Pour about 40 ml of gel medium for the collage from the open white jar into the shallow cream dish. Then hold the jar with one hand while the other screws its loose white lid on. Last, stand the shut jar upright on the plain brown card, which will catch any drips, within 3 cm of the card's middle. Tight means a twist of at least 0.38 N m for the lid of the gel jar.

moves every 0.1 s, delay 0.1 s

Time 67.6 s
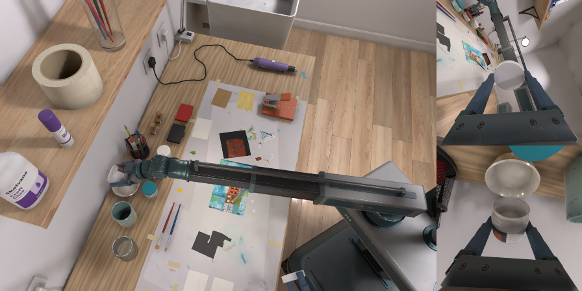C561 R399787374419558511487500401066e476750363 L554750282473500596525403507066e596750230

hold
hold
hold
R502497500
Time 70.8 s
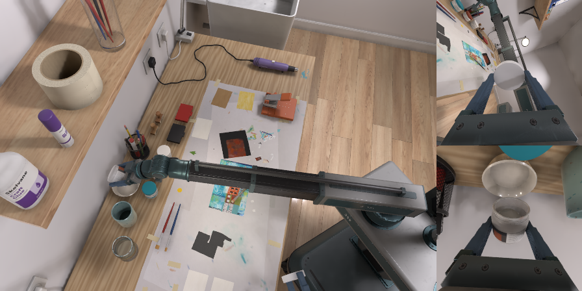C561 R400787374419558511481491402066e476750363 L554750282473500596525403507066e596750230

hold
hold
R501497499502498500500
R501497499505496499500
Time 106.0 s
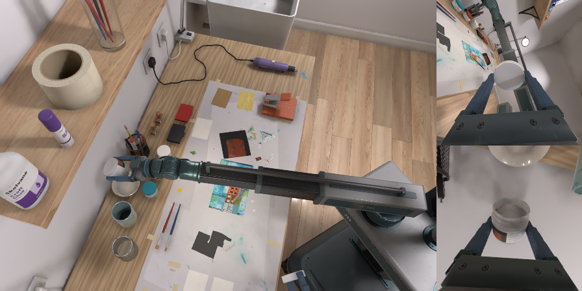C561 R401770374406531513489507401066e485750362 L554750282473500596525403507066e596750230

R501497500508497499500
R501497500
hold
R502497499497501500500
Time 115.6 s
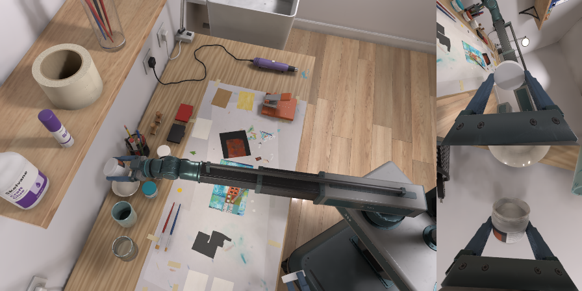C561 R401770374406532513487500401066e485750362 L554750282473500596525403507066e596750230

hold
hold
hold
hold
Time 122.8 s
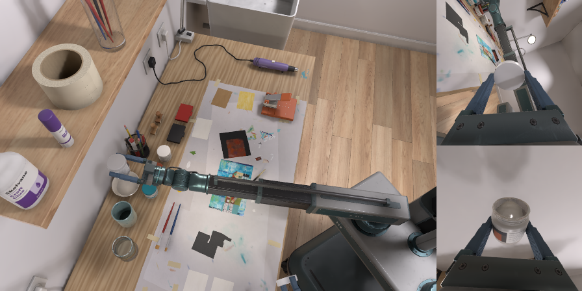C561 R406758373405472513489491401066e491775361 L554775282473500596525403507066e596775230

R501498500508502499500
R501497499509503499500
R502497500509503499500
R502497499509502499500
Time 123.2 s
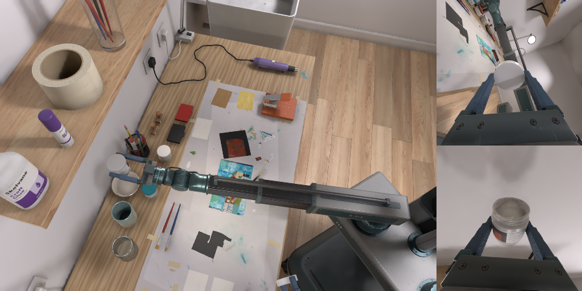C561 R406759373405473513485504401066e491775361 L554775282473500596525403507066e596775230

R501498500508502499500
R501498500
R501497500502501500500
R501497499500500500500
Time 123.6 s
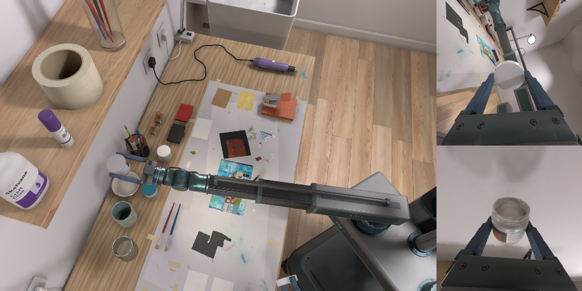C561 R406759373405473513484511402066e491775361 L554775282473500596525403507066e596775230

R501497499497499501500
R502497500494498501500
R502497500492497501500
R501498500491497501500
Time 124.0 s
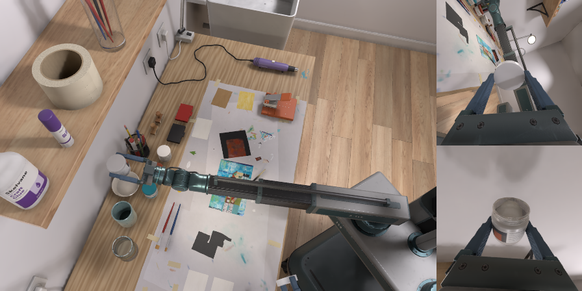C561 R406758373405473512486504401066e492775362 L554775282473500596525403507066e596775230

R501498500490498501500
R501497500491498501500
R502497499493498501500
R501497500495498501500
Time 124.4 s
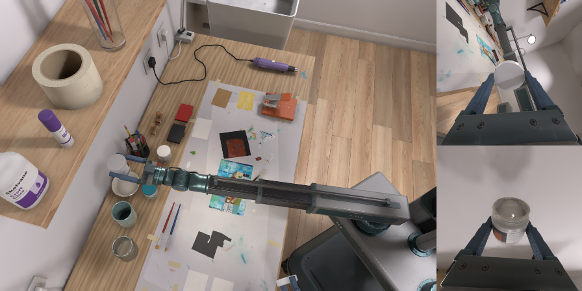C561 R406759373405473513489491401066e491775361 L554775282473500596525403507066e596775230

hold
R501497500501500500500
R502497499504501500500
R502497499506502499500
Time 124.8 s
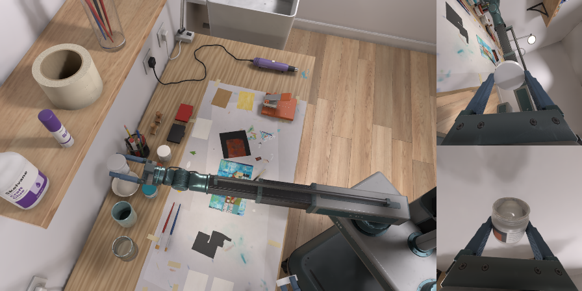C561 R406758373405473512490492401066e491775362 L554775282473500596525403507066e596775230

R501498500508503499500
R501498500509503499500
R501497500509502499500
R501497499509502499500
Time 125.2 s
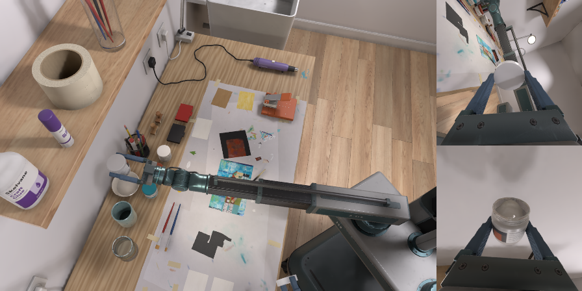C561 R406759373405473513486504401066e491775361 L554775282473500596525403507066e596775230

R501497500508502499500
R502498500505502499500
R502498500
R501497499499500500500
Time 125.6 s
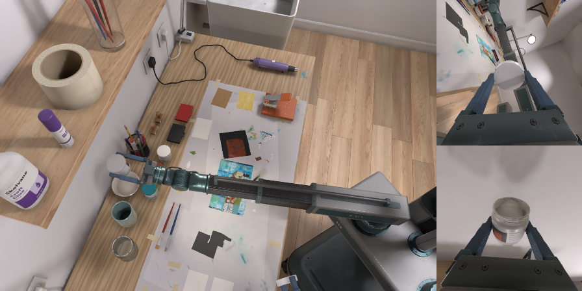C561 R406759373405473513484512402066e492775361 L554775282473500596525403507066e596775230

R501497499496499501500
R501497500494498501500
R502497500492497501500
R501497500493498501500
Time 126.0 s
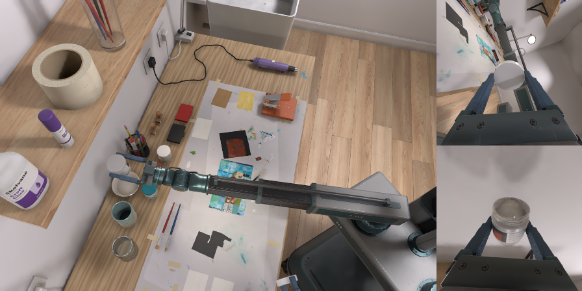C561 R406759373405473512486504401066e491775361 L554775282473500596525403507066e596775230

hold
hold
hold
hold
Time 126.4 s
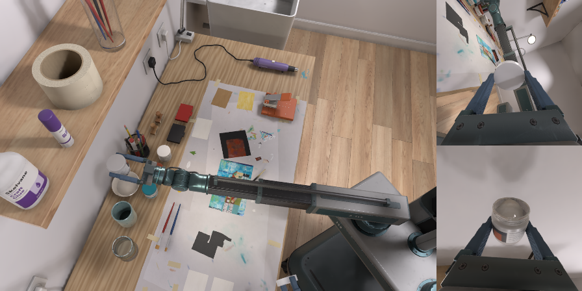C561 R406759373405473513487500401066e491775361 L554775282473500596525403507066e596775230

hold
R502497500
hold
hold
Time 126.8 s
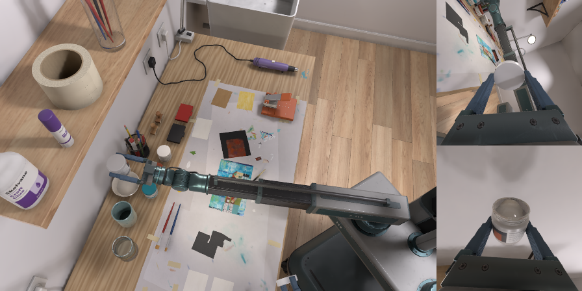C561 R406759373405473513487501401066e491775361 L554775282473500596525403507066e596775230

hold
hold
hold
R501497500496499501500
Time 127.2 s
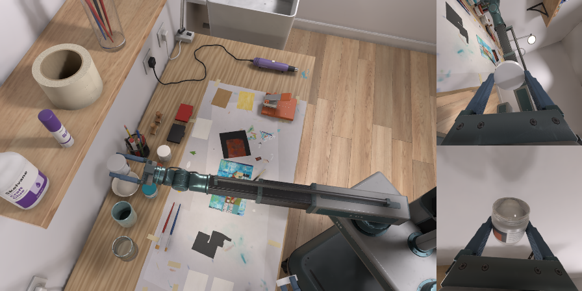C561 R406759373405473513487501401066e491775361 L554775282473500596525403507066e596775230

R501497499492498501500
R501497499492497501500
R502497499494498501500
hold
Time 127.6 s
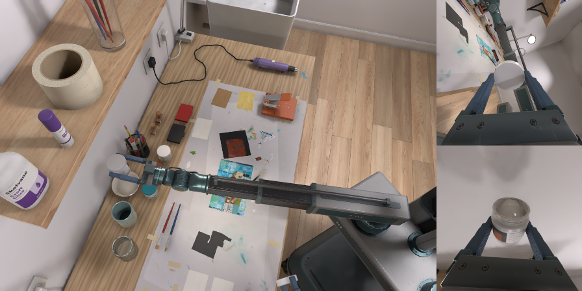C561 R406758373405472513490491401066e491775361 L554775282473500596525403507066e596775230

hold
R501498500502500500500
R501498500504501499500
R501497500507502499500
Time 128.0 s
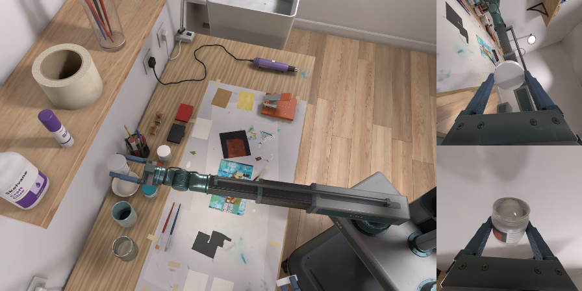C561 R406759373405473512489492401066e492775361 L554775282473500596525403507066e596775230

R501497500509503499500
R501497500510503499500
R501498500509503499500
R501497499508502499500
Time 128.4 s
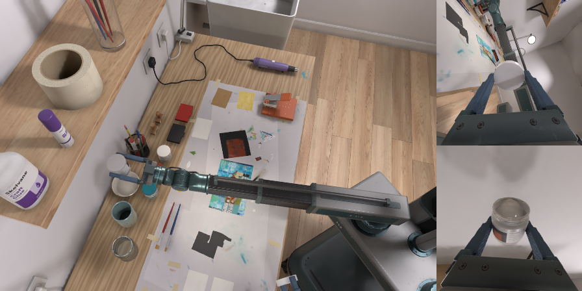C561 R406758373405472513485506401066e491775361 L554775282473500596525403507066e596775230

R501497499506501499500
R502497500503501500500
hold
R501498500498500500500
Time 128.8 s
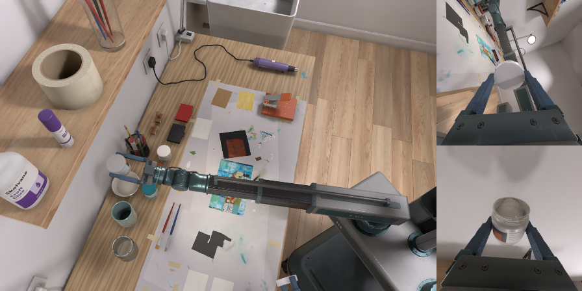C561 R406758373405472513484511402066e492775361 L554775282473500596525403507066e596775230

R501498499495498501500
R501497499493498501500
R502497500492498501500
R501497500491497501500
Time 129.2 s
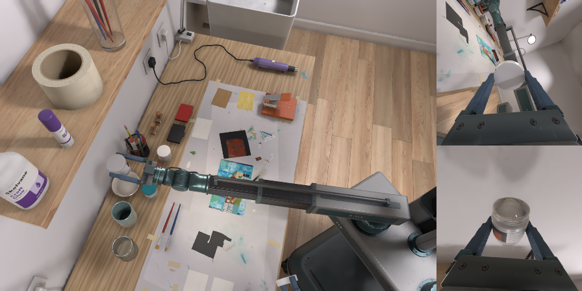C561 R406759373405473513486502401066e491775361 L554775282473500596525403507066e596775230

R501497500491497501500
R501497500492498501500
R502497499493498501500
hold
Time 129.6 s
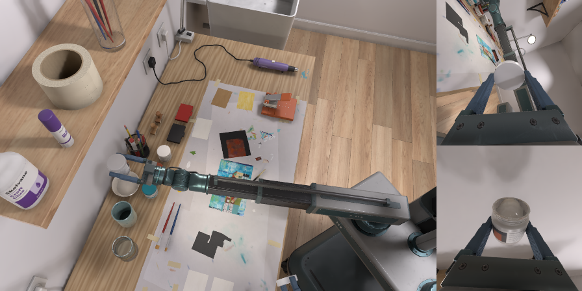C561 R406758373405472513490490401066e491775361 L554775282473500596525403507066e596775230

hold
R501497500503501500500
R501497500505502499500
R501498500507502499500
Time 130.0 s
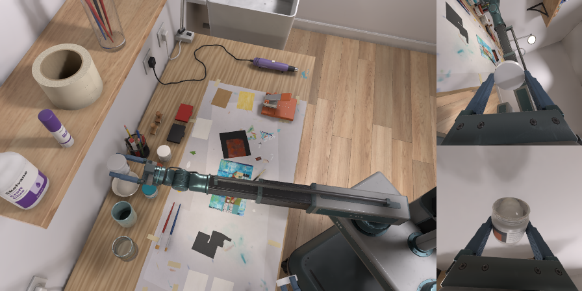C561 R406758373405472513489493401066e491775361 L554775282473500596525403507066e596775230

R501498500508502499500
R501497500509503499500
R501497500510503499500
R502497499508502499500
